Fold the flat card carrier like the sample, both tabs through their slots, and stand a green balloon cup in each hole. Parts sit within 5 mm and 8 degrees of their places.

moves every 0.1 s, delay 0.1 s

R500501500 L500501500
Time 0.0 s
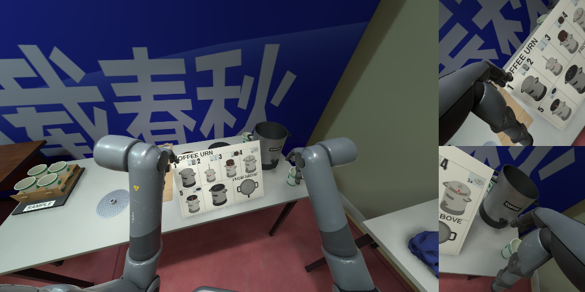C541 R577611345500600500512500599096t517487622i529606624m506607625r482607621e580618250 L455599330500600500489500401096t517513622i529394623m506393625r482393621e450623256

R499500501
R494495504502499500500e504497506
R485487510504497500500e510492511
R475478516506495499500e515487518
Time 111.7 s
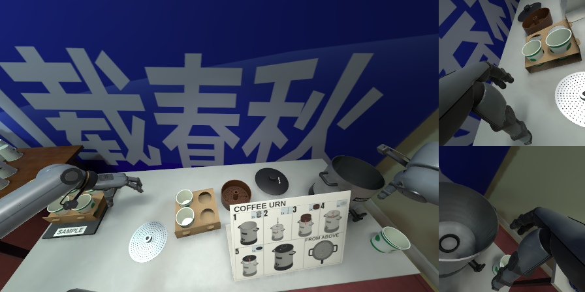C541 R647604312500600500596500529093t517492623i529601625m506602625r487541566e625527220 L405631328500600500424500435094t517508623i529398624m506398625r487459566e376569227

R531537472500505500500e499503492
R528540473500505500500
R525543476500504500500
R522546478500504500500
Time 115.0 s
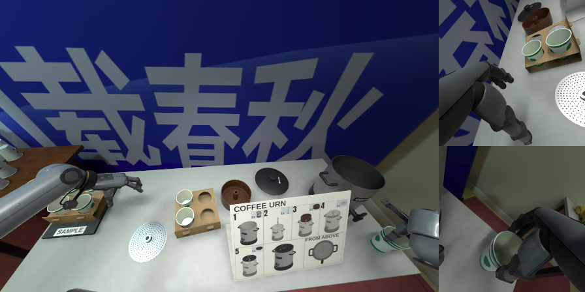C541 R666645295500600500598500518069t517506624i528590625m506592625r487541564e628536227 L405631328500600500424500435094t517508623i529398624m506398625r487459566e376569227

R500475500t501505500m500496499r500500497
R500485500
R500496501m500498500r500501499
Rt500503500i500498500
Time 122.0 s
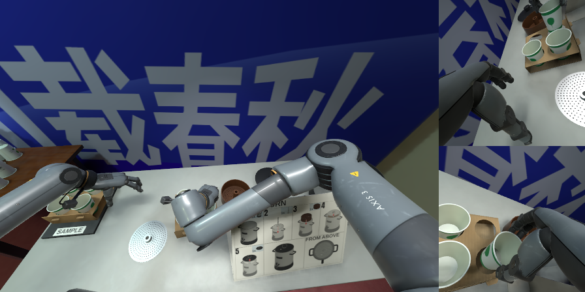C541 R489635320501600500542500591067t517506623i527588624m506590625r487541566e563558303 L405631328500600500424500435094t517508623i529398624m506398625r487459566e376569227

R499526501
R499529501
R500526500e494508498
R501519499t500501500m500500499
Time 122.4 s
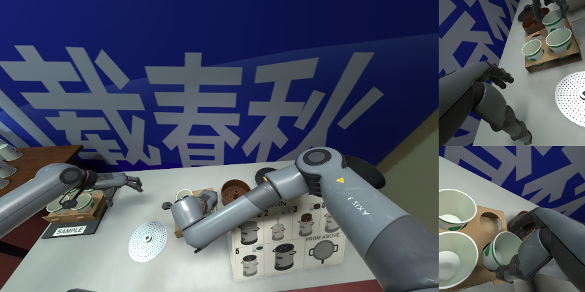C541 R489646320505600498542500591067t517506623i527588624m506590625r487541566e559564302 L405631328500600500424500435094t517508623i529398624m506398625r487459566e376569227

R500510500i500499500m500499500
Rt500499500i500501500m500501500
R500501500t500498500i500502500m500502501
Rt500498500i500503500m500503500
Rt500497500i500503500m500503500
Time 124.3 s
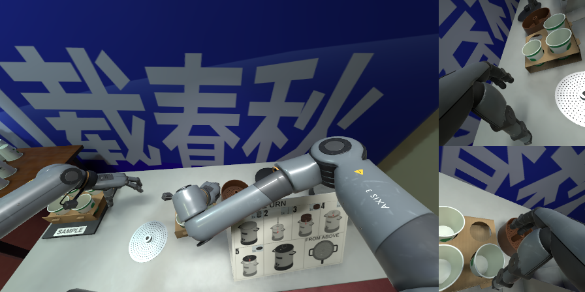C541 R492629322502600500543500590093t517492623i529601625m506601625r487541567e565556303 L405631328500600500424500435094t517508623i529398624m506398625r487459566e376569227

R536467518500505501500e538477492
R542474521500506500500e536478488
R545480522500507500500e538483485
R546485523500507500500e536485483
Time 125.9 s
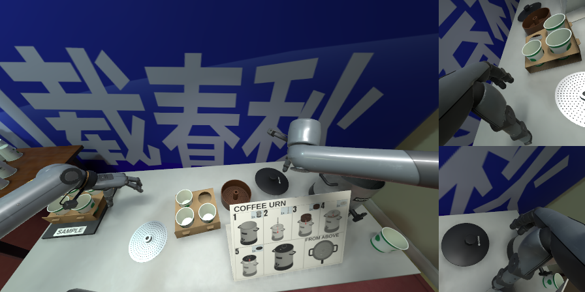C541 R576601346500600500575500566093t517492623i529601625m506601625r487541567e618534267 L405631328500600500424500435094t517508623i529398624m506398625r487459566e376569227

R552489487500506500500
R551489484500506499500
R550489482500506499500
R550491480500506500500
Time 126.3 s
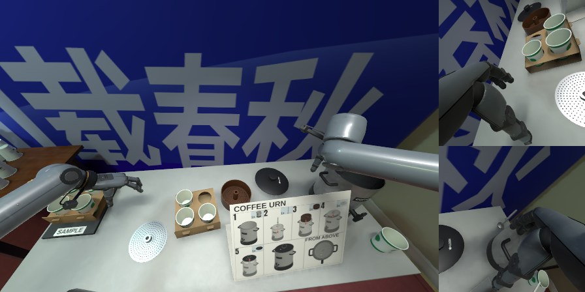C541 R599595340500600500580500559093t517492623i529601625m506601625r487541567e624532250 L405631328500600500424500435094t517508623i529398624m506398625r487459566e376569227

R549494478500506500500
R549497477500507500500
R549501476500507500500
R548505475500507499500
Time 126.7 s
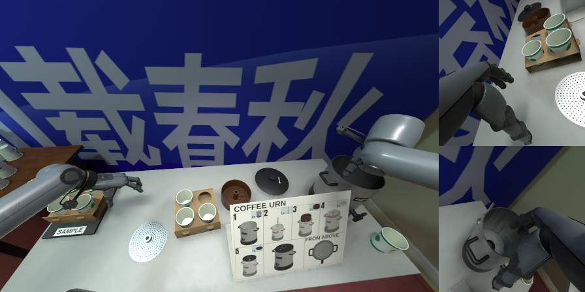C541 R621593330499600501586500551093t517492623i529601625m506601625r487541567e626529233 L405631328500600500424500435094t517508623i529398624m506398625r487459566e376569227

R546511473499508499500
R544517472499508500500
R541523472500508500500
R538528472500509500500
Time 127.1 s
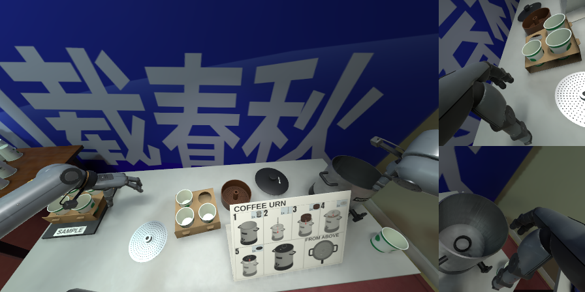C541 R641598318500600500591500541093t517492623i529601625m506601625r487541567e625527221 L405631328500600500424500435094t517508623i529398624m506398625r487459566e376569227

R533533472500509500500
R530537473500508500500
R527540473500507500500
R526542474500507499500
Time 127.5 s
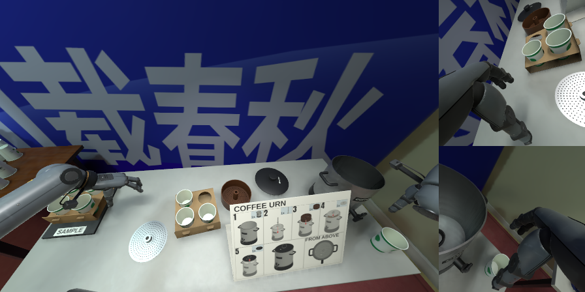C541 R656612306499600500596501529093t517492623i529601625m506601625r487541567e624527217 L405631328500600500424500435094t517508623i529398624m506398625r487459566e376569227

R523544477500507499500
R519546481500506500500
R513544487500504500500
R507538492500502500500
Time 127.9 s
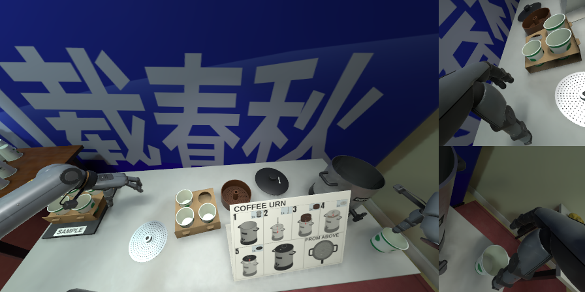C541 R665632296500600500598500519093t517492623i529601625m506601625r487541567e625530220 L405631328500600500424500435094t517508623i529398624m506398625r487459566e376569227

R502522496
R500507499
hold
hold
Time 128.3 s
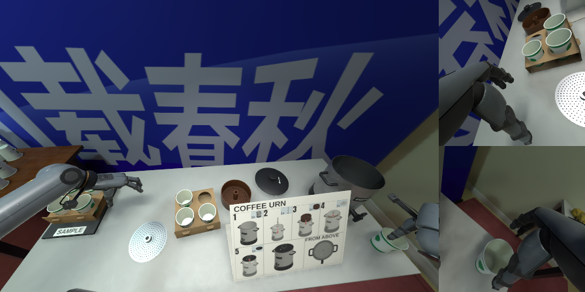C541 R666639295500600500598500518093t517492623i529601625m506601625r487541567e627533224 L405631328500600500424500435094t517508623i529398624m506398625r487459566e376569227

hold
hold
hold
R500502500
hold
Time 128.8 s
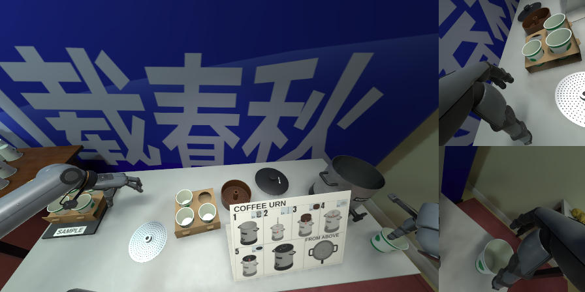C541 R666639295500600500598500518093t517492623i529601625m506601625r487541567e627533224 L405631328500600500424500435094t517508623i529398624m506398625r487459566e376569227

hold
hold
R499513499
R498524499
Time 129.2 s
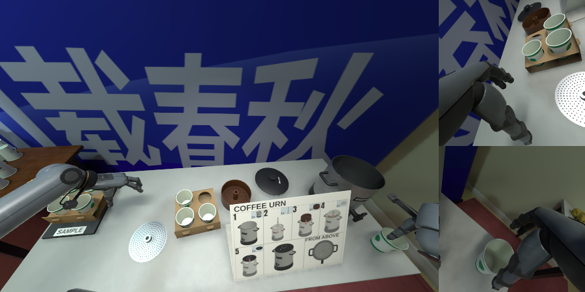C541 R666640295500600500598500518093t517492623i529601625m506601625r487541567e627533224 L405631328500600500424500435094t517508623i529398624m506398625r487459566e376569227

R499527499
R499523500
R499514500
R500504500
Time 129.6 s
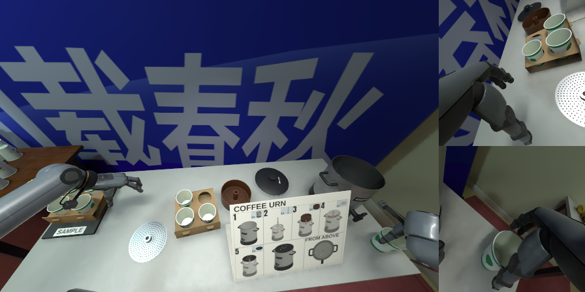C541 R666650295500600500598500518093t517492623i529601625m506601625r487541567e628538229 L405631328500600500424500435094t517508623i529398624m506398625r487459566e376569227

hold
Rt500504500i500497500m500498500
Rt500510500i499491500m500492500
Rt500513500i499488500m500489500
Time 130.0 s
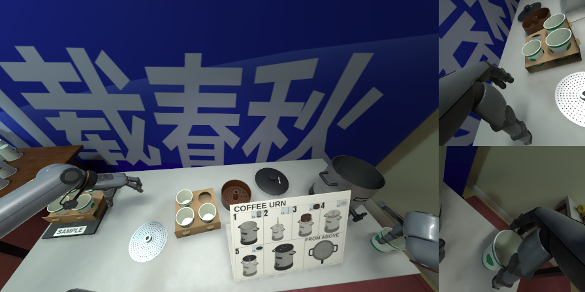C541 R666650295500600500598500518089t517494623i528599625m506601625r487541567e628539229 L405631328500600500424500435094t517508623i529398624m506398625r487459566e376569227

Rt500505500i499490500m500489500
Rt500505500m500495500
Rt500503500i500499500m500501500
Rt500509500i500499500m500500499r500500499
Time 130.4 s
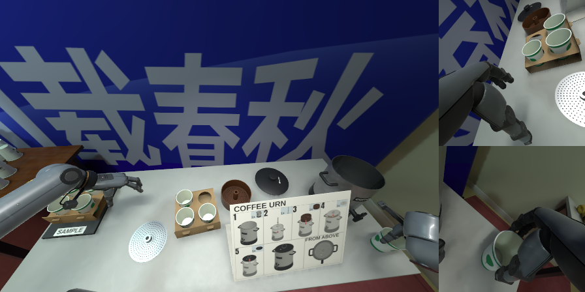C541 R666650295500600500598500518069t517503623i527588625m506589625r487541567e628539229 L405631328500600500424500435094t517508623i529398624m506398625r487459566e376569227

Rr500500497
R500500500i500497500m500498500
R500492500i500495500m500497500r500500497
R500482500r500500497
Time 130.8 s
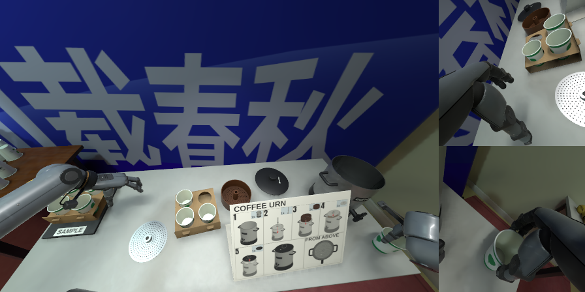C541 R666650295500600500598500518066t516507623i527589624m506590624r487541564e628538229 L405631328500600500424500435094t517508623i529398624m506398625r487459566e376569227

R500476500i500497500m500498500
R500475500t501503500m500500501
R500485500t501502500i500499500
R501496500r500500501
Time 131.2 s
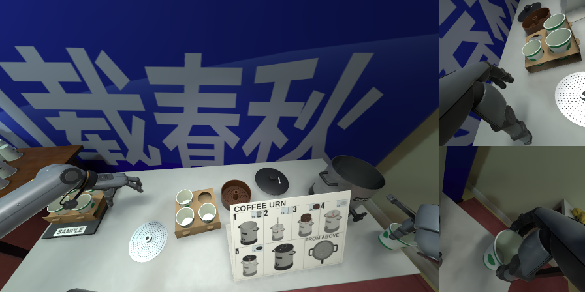C541 R666639295500600500598500518065t517507623i527588624m506589625r487541561e627534224 L405631328500600500424500435094t517508623i529398624m506398625r487459566e376569227

Rt500501500r500500502
Rm500500499
R500499500r500500502
R500484500r500500502
